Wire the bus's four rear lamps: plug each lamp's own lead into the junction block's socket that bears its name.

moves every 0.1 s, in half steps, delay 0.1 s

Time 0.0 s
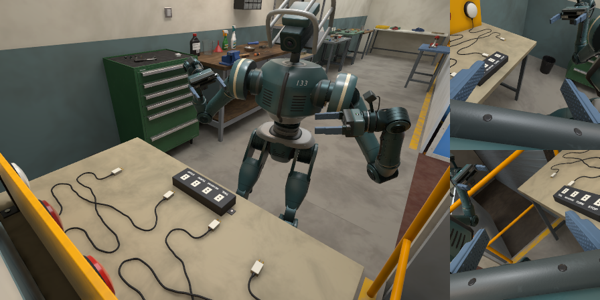C532 R492584491547530417413529461110e480638560 L575582424407522530532505595110e656633435

hold
R500494500 L500494500
R500480500e497480500 L500480500e501480499
R500464500e500464500 L500464500e500464500
R500454500e499456499 L500454500e499456499
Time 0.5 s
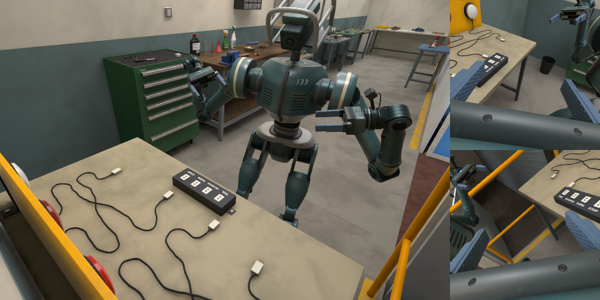C532 R492581491547530417413529461110e479636560 L575579424407522530532505595110e656631434

R500454500e497456500 L500454500e500456497
R500460500e503460500 L500460500e501460501
R500474500e511472500 L500474500e500470508
hold
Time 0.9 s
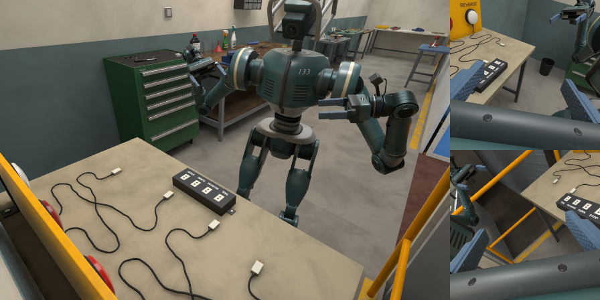C532 R492572491547530417413529461110e478626560 L575569424407522530532505595110e656622434

hold
hold
hold
hold
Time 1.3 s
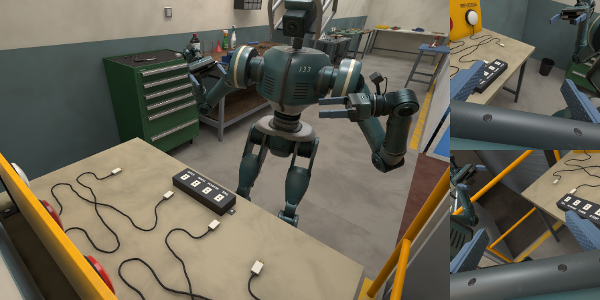C532 R492571491547530417413529461110e480625560 L575569424407522530532505595110e656620435

B502500499
B509499496
B521498490
B533496485
B544494480
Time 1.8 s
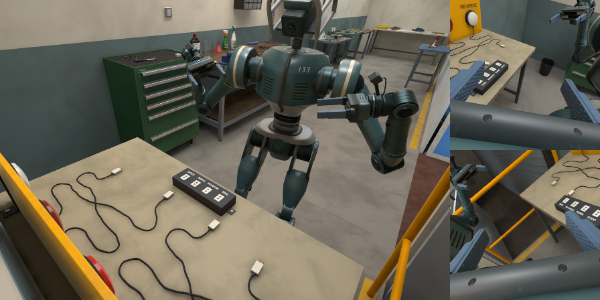C532 R490571489546529416412529462110e478625558 L572569421408522531533505594110e652620430

B552493476
B558492473
B561492471
B563492471
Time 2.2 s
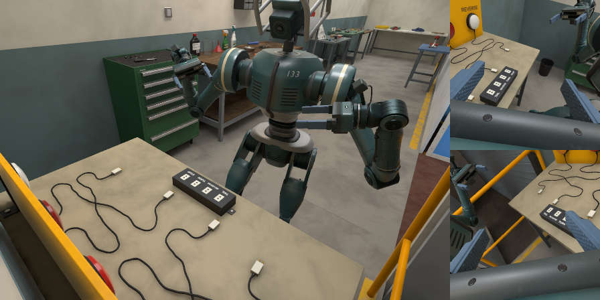C532 R475571477540530413410529469110e468625547 L552569403410522538540505592110e633620407

L500500500 B562492471
B557492473
B550493476
B542495480
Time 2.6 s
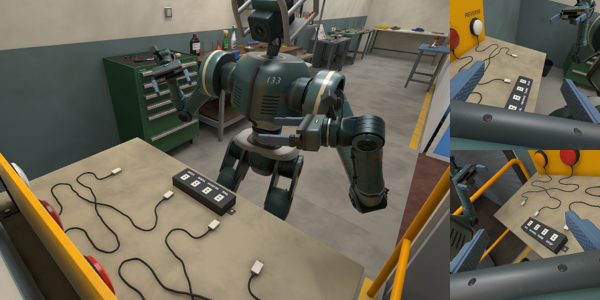C532 R456571463532530410407529477110e456625534 L526569383414522546548505588110e608620380

R501500501 B532496485
B521498490
B508499496
hold
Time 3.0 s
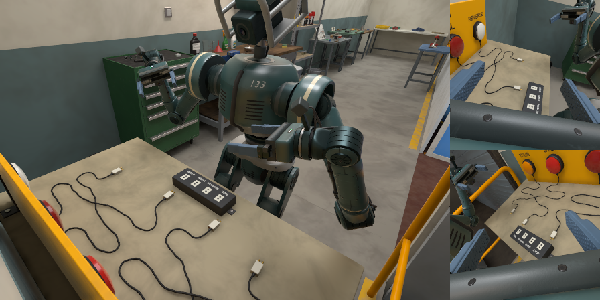C532 R445572457528530409406529481110e448625528 L511569374416522550552504585110e592620366

hold
hold
hold
hold
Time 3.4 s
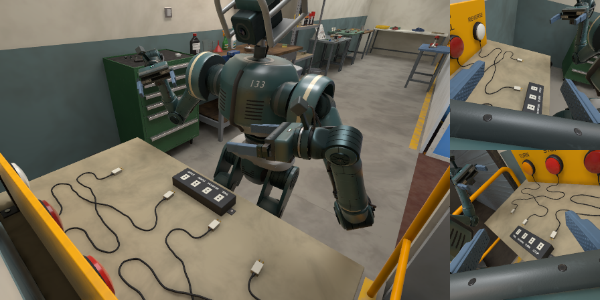C532 R445571457528530409406529481110e448625528 L512569374416522550552505585110e592620367

hold
L493506502501498496460
L486514506504494490460
L476522511505488483460
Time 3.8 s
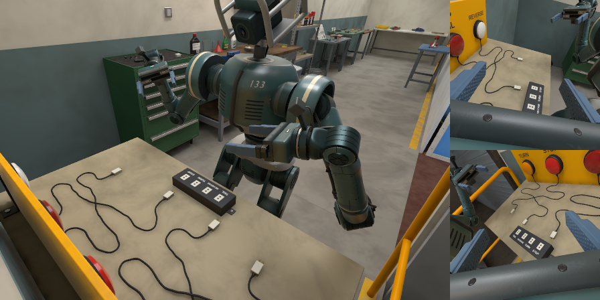C532 R445571457528530409406529481110e448625528 L510570374416524549551503586101e592620366

L468532514506484476460
L462536514507482471462
L462538514506480470500
L462540514506480470500
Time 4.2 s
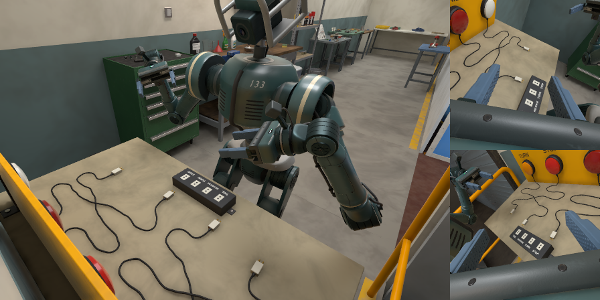C532 R445571457527530409406529481110e448625528 L503577377417537540540490591065e594616363

L461540516509480470500
L463538517509480470500
L463540517507480469500e451482471
L463540517507482469500
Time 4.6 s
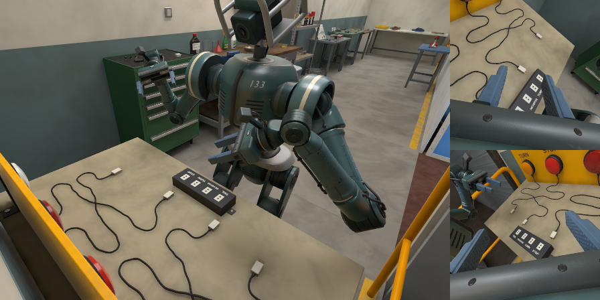C532 R445571457527530409406529481110e448625528 L495586381422555530521477595050e591610357

L463538517509482470500
L464538516509480470500
L465538517507480469500
L465538517507480469500
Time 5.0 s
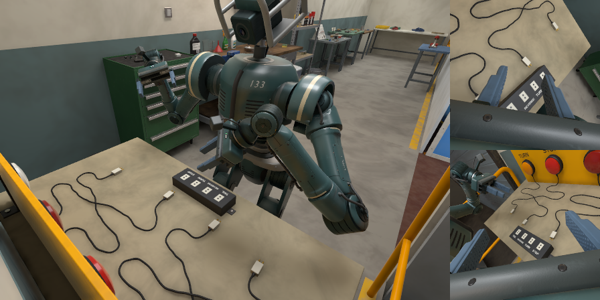C532 R445571457527530409406529481110e448625528 L486595385433570524501469595050e576607352

L465538517509480470500
L464538519509480470500
L464536519507480469500
L465536520507480469500e438478500
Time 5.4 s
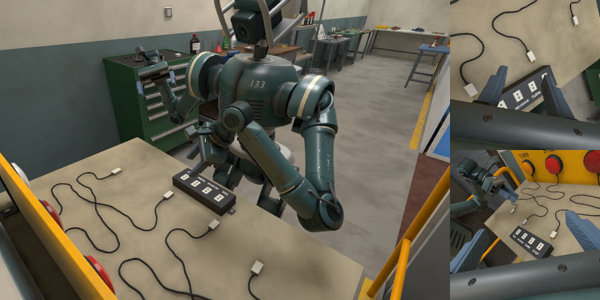C532 R445571457527530409406529481110e448625528 L478603389448583520479465591050e560605351

L465536520507482471500e450462492
L467536518507482471500e450462495
L467536518509480470500e441472508
L465536520509480470500e441470511
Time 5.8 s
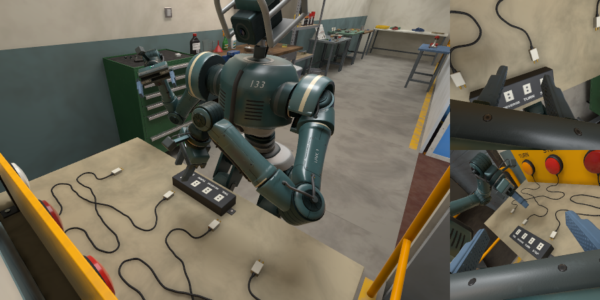C532 R445571457527530409406529481110e448625528 L471611393466592518458468585050e548599351

L467534521509480470500e444474514
L465534520509480470500e444480519
L467536521507482469500e446476521
L468536520506482470500e447480525
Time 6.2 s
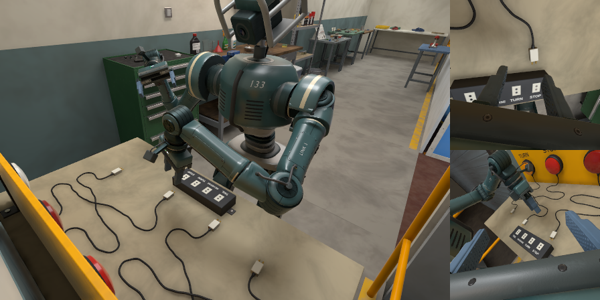C532 R445571457527530409406529481110e448625528 L463619398486597521439475575050e535594354

L470538518507480471500
L472542518509480470500
L477544517509480470500e459490530
L478544515506482473500e462488530
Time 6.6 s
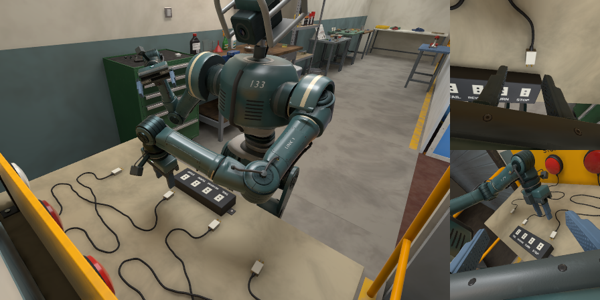C532 R445571457527530409406529481110e448625528 L457628402506596526424488564050e524592361

L481538512506484476500e463498534
L486530512506488481500
L490520507504492487500
L496510504
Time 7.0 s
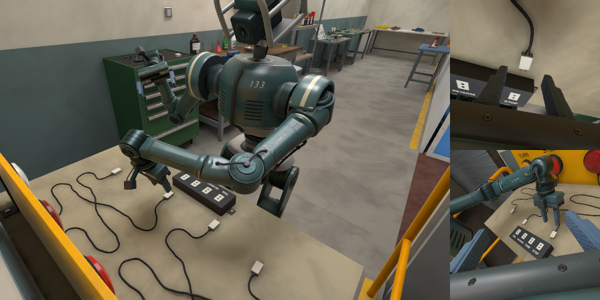C532 R445571457527530409406529481110e448625528 L453636405519593531416499555050e516591368

hold
hold
L500500497500498500500
hold
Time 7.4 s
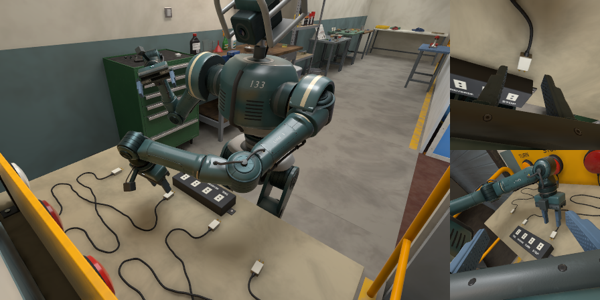C532 R445571457528530409406529481110e448625528 L453637405520593532416500554050e515591370

L500502500
L503508506501500499500
L507518510507500495500
L511532515511500494500
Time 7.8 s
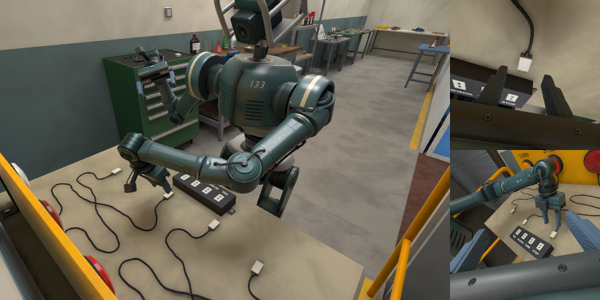C532 R445571457528530409406529481110e448625528 L453638406521592533416500554050e515591370

L514542521514500491500
L511540518512500492500
L506534511510500495500
L503524506
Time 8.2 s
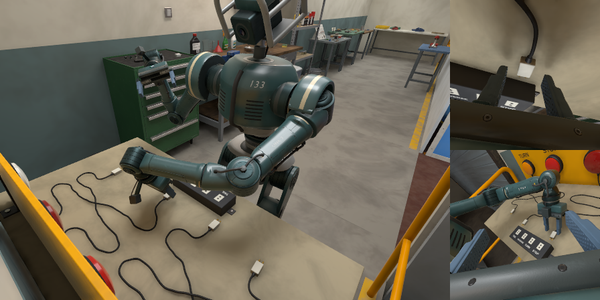C532 R445571457528530409406529481110e448625528 L456646409526587541416500554050e515596372

L501514501
hold
L500502500
hold
hold
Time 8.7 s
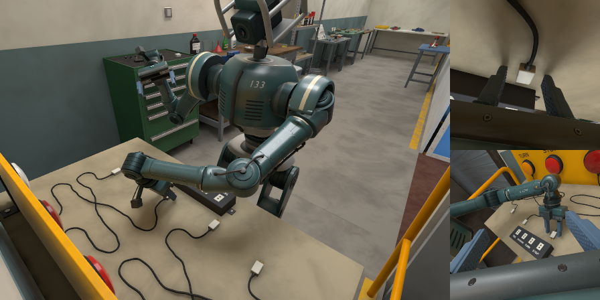C532 R445571457528530409406529481110e448625528 L456649410526587542416500554050e516598373

L500504500500500500460
L500508500500500500460
L500506500500500500460
L500502500500500500465
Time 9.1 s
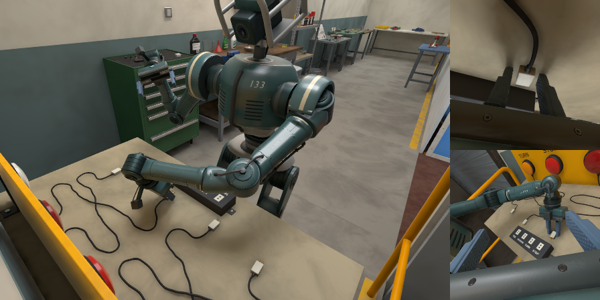C532 R445571457528530409406529481110e448625528 L456650410526587542416500554026e516599373

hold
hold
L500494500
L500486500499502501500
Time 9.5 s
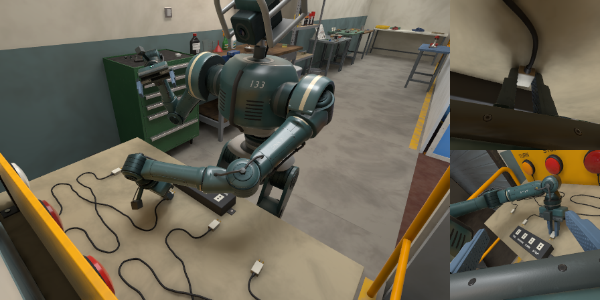C532 R445571457528530409406529481110e448625528 L456650410526587542416500554021e516598373

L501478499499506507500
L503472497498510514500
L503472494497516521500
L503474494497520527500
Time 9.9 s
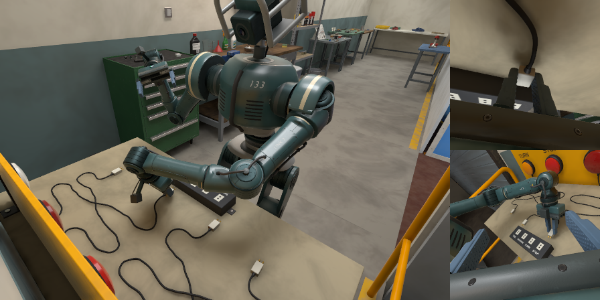C532 R445571457528530409406529481110e448625528 L456645409522589539419494558022e517597371

L503474494497522530500
L504474496496522529500
L504476496496522529500
L507478495496524529500
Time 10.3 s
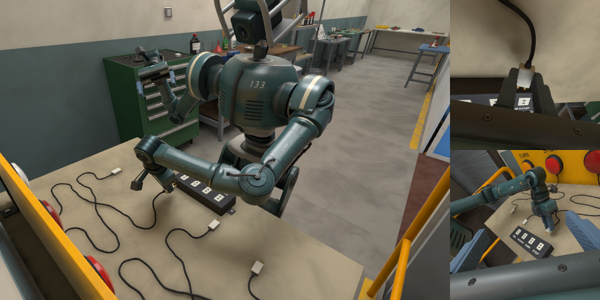C532 R445571457528530409406529481110e448625528 L457639408508594534433480571021e522596364

L512482492496524529500
L517486494497522530500
L521490495497522530500
L521492495496522529500
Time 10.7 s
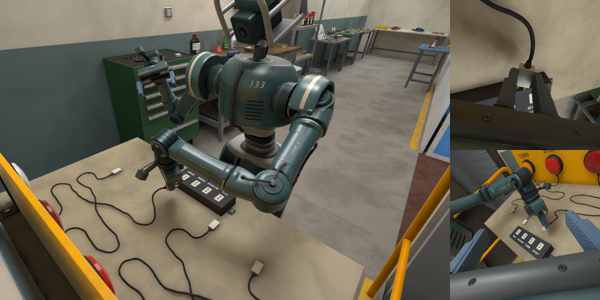C532 R445571457528530409406529481110e448625528 L460635407491595531452469582021e530596358

L521492495496522529500
L522492493496522529500
L522492493494524530500
L521490495494524530500
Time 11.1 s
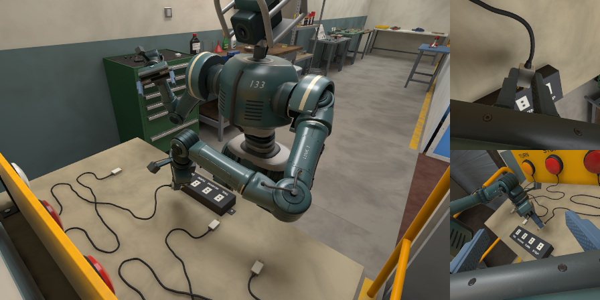C532 R445571457528530409406529481110e448625528 L465634405476592530475464590021e541598353

L522490496496522529500
L524490495497522530500
L524490495497522530500
L522490496496522529500
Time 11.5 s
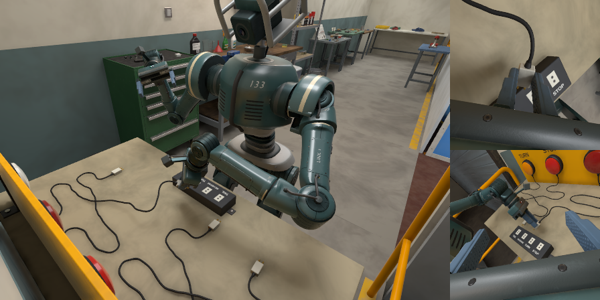C532 R445571457528530409406529481110e448625528 L470631404460586532499464593021e553599349

L522490496496522529500
L522490496496522529500
L524488495497524530500
L524488498496524531500
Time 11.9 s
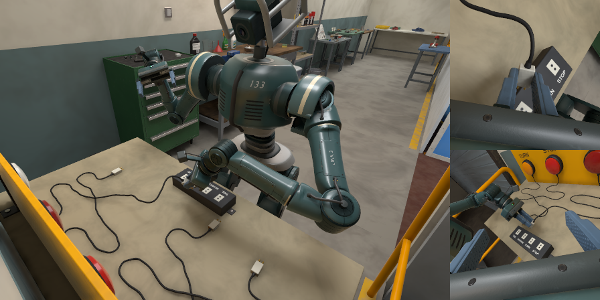C532 R445571457528530409406529481110e448625528 L475629403448577537523470593021e567601348

L526492502494522530500
L529494504496522529500
L530498509497522530500
L533502514497522530500
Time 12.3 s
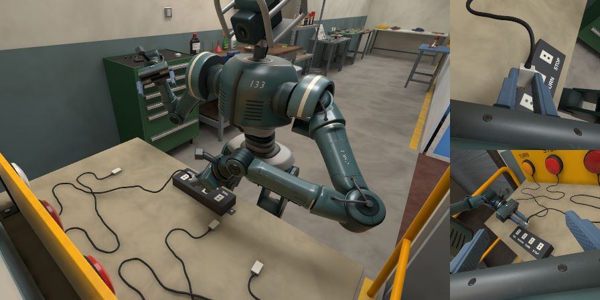C532 R445571457528530409406529481110e448625528 L481627404439565545544481588021e581600349

L536506520496522529500
L533508520494522527500
L526512516495518523500
L520514510498512517500
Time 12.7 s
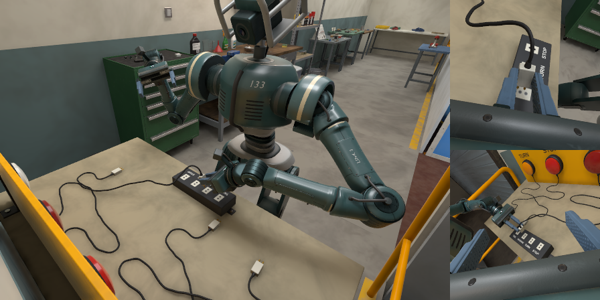C532 R445571457528530409406529481110e448625528 L488629407434554553560496580021e594600351

L512514505500506508500
L503512503500504503500
L500508500
L500502500
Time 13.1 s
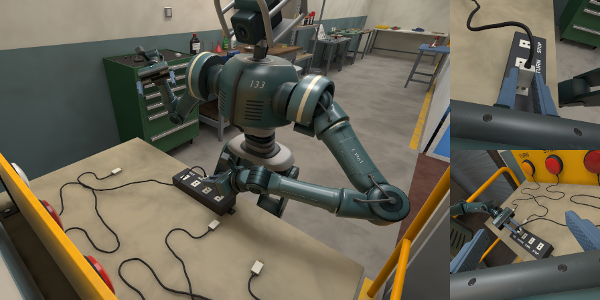C532 R445571457528530409406529481110e448625528 L490632409434550556564500577021e598600353

hold
hold
L496498499498496496500
L493494496500492492500
L487490493499486483500
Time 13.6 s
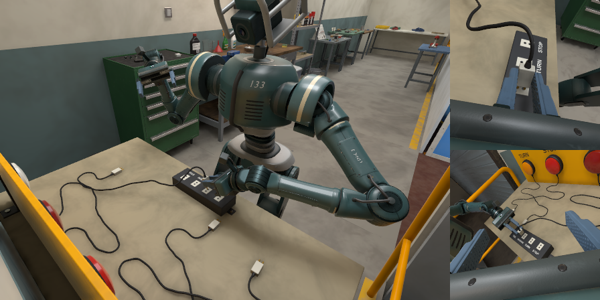C532 R445571457528530409406529481110e448625528 L490631408434552554563499578021e597600353

L481488491499480477500
L477492487497476473500
L477496487499476472500
L477500487499476472500
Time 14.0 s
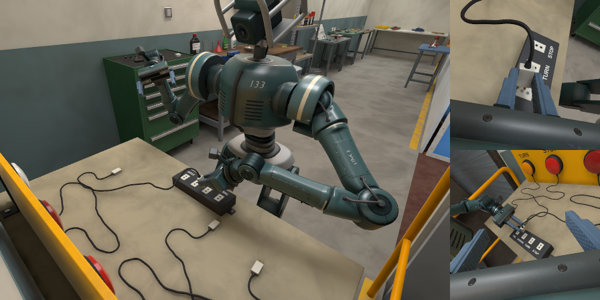C532 R445571457527530409406529481110e448625528 L485629406437565542547488588021e587602351

L477506487499474472500
L477506487499474469500
L477506487499476469500
L477506487499476472500
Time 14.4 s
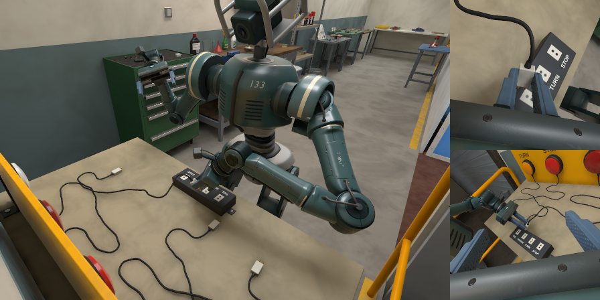C532 R445571457527530409406529481110e448625528 L480630403445577532528481594021e577603349

L478506488499476472500
L480506490497476470500
L480506490497476470500
L483508489499476472500
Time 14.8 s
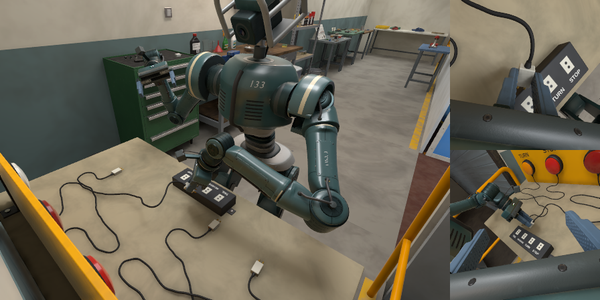C532 R445571457527530409406529481110e448625528 L476632401459588522506479597021e562602349

L484512491499474472500
L487518493499474472500
L488522495499476472500
L491524495499476472500
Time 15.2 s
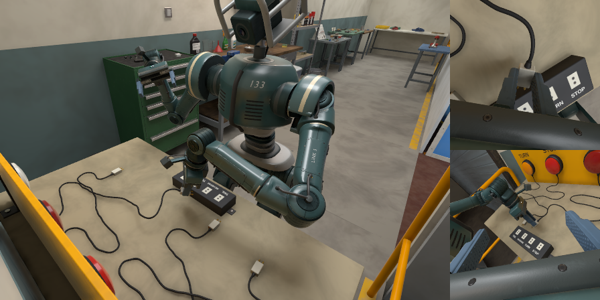C532 R445571457527530409406529481110e448625528 L473635399476596515483480596021e549600351

L491524495499476472500
L490524496499476472500
L490524496497476470500
L491524498497476470500
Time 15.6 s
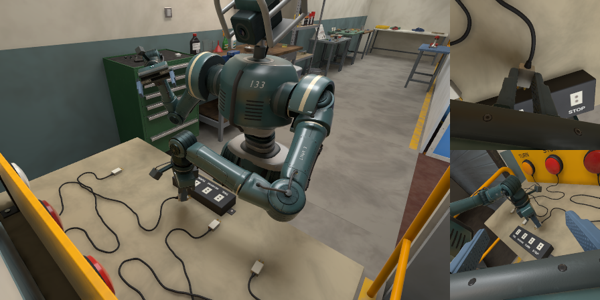C532 R445571457527530409406529481110e448625528 L470640398495599511461488591021e539600355

L491522498499476472500e464492519
L494522497500480476500e467484513
L494522497498484482500e473480508
L496520499500490489500e483490506
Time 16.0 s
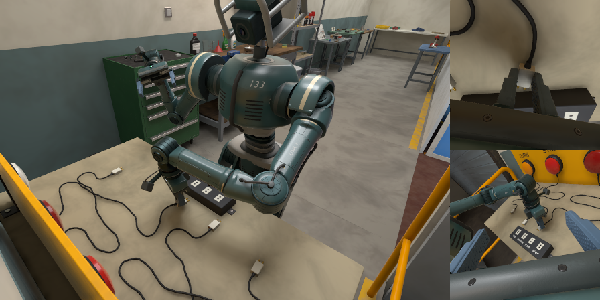C532 R445571457527530409406529481110e448625528 L469645397513598511446498584021e530598359

L497518500500496494500
L500514500
L500508500
hold
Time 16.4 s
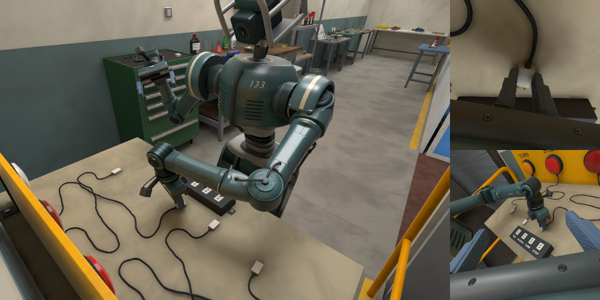C532 R445571457528530409406529481110e448625528 L468649397517598511443501582021e528597361

hold
hold
L500500500500498500529
hold
hold
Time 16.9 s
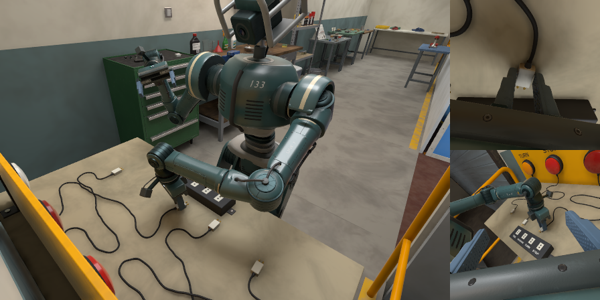C532 R445571457528530409406529481110e448625528 L468649397517598511442501582029e528597361

hold
hold
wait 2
L500502500
L500502500504500496500
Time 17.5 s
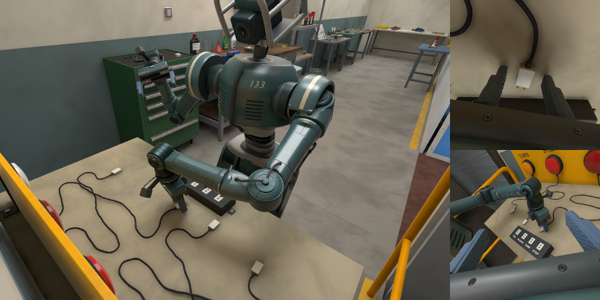C532 R445571457528530409406529481110e448625528 L468649397517598511442501582050e528598361

L500502500509500490500
L501500501515502481500e479490511
L501500501519502474500e470480515
L500500500519500474500
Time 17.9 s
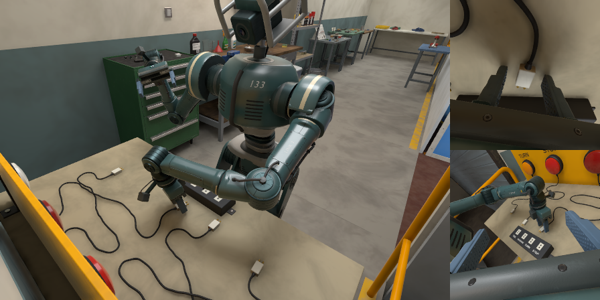C532 R445571457527530409406529481110e448625528 L469650397525595518443500582050e526597362

L500500500516500477500e470482518
L500500500511500485500
L499498499504500496500
L500500500501500499500
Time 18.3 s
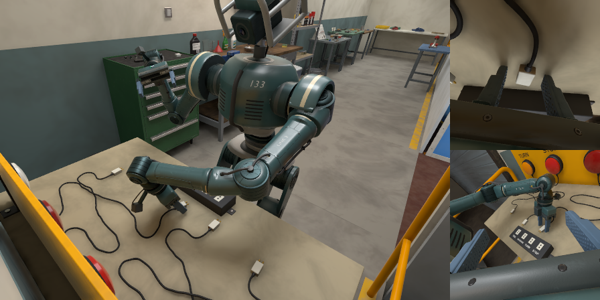C532 R445571457528530409406529481110e448625528 L469649397540587528443500582050e519593366

hold
hold
L501504501500500500460
L503504503500500500460
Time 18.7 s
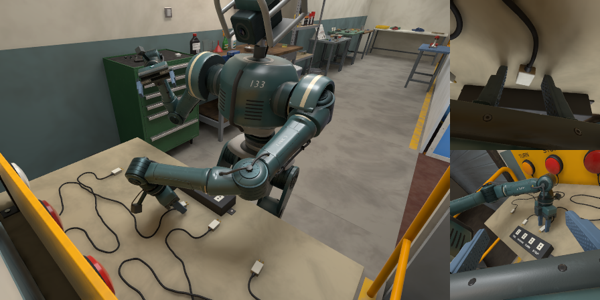C532 R445571457528530409406529481110e448625528 L469649397541587529443500582050e519593366

L501504501500500500460
L500502500500500500462
hold
hold
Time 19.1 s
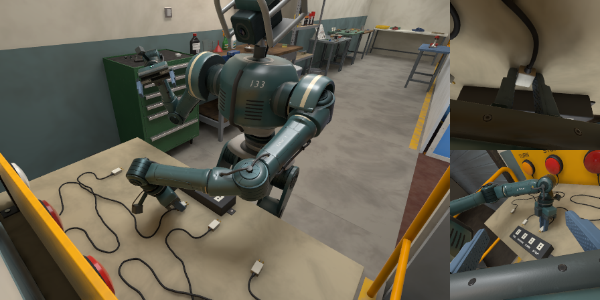C532 R445571457528530409406529481110e448625528 L469650398541586529443500582022e519594366

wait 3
L500498500
L500492500499500501500e498486493
L500486500500502503500e500478489
L500480500500506508500e506474481
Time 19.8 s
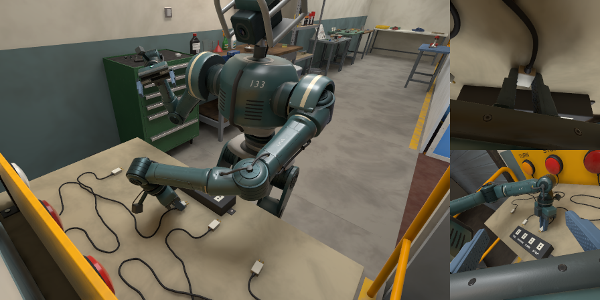C532 R445571457528530409406529481110e448625528 L469649398541587529443500582021e519593366

L501476499501508514500e513478477
L501476499501512520500
L500476500503516527500
L501478501501518531500
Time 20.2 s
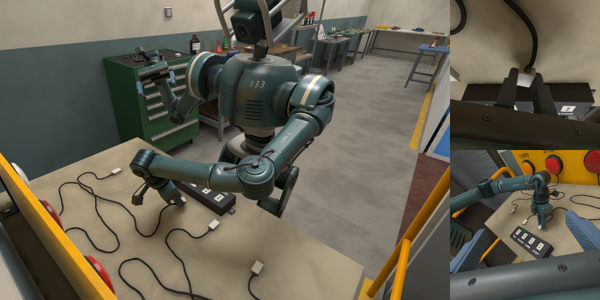C532 R445571457528530409406529481110e448625528 L469645398533591527448494585021e522588361

L500478500501520531500
L499478501501520531500
L500478503503518530500
L501478501503518530500
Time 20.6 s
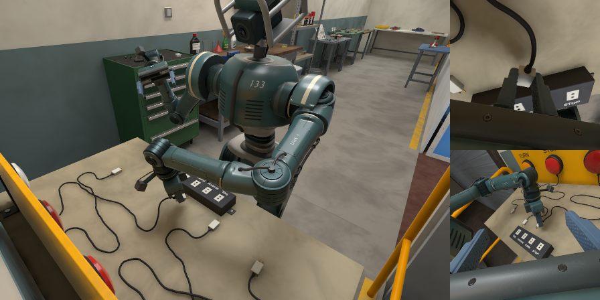C532 R445571457528530409406529481110e448625528 L469640398515596524464483592021e530586355

L504478501501518531500
L509482502501518531500
L512486505501520531500e549518482
L514488505501520531500e552522485
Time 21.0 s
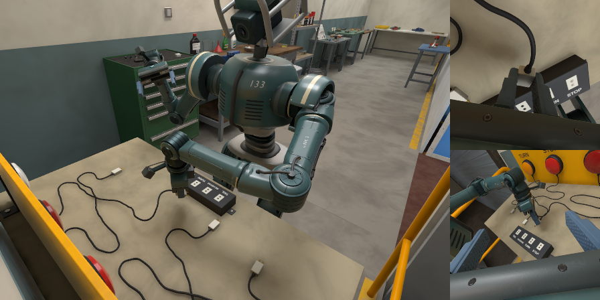C532 R445571457528530409406529481110e448625528 L470635398495597524482475595021e539586350

L517488505501518531500
L519486503503518530500
L517488505503520530500
L517488505501520531500
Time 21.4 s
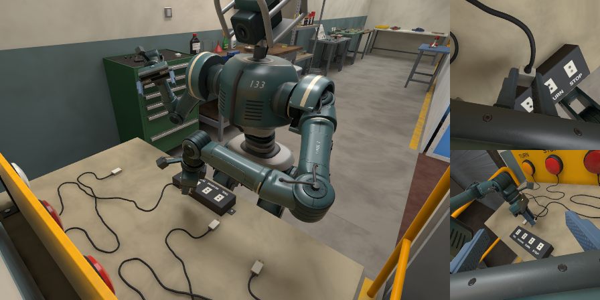C532 R445571457528530409406529481110e448625528 L473632399476593527503473596021e551590346

L519486506501518531500
L519486506501518531500
L519486506501518531500
L520490508501518531500
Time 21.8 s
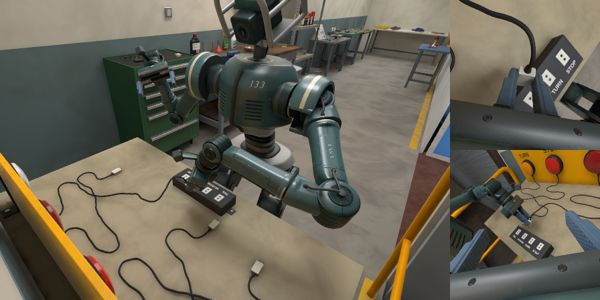C532 R445571457528530409406529481110e448625528 L477629400459585533523475594021e564592345

L520492510503520530500
L520496513503520530500
L523500516503518532500
L525502517503518532500
